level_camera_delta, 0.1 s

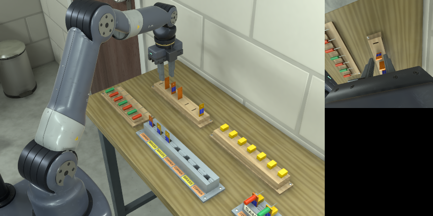R -18 744 1113, 0 100 0, 82 0 57, 30. Base. Camera 827, -3 62 78, 100 4 0

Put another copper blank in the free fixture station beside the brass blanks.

R500509499500500500500 B500500500
